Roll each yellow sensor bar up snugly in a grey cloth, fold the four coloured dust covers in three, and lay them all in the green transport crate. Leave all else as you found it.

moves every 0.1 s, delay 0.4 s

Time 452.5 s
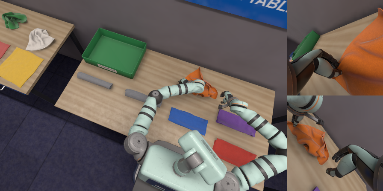C570 R631750332501600505519495598030t513518604i517560605m504561605e664692244 L575777369500600499561499420008t513471605i517450606m503451605e518729328

Lt500495499m500506500
Li500502499m500503499
Lt501487496i500510497m500504498
L498502498t502480494i499514496m501506497
Lt502476491i498516494m501507496
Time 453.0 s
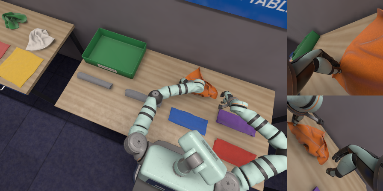C570 R631750332501600505519495598030t513518604i517560605m504561605e664692244 L575777369500600499560499420000t512467606i518454606m503456606e518729328

hold
L499502499t502475491i497514494m500509496
hold
Li495511495
L498500499i497513494
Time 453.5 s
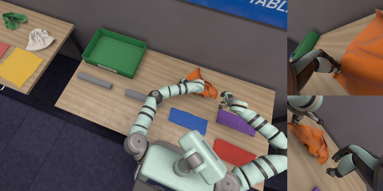C570 R631750332501600505519495598030t513518604i517560605m504561605e664692244 L575777369500600499560499420000t514467606i521458605m504457606e518729328

L497495498500501500500
L496489497501502500500
L496482496502504501500
L495478493502505501500
L493478491502506501500
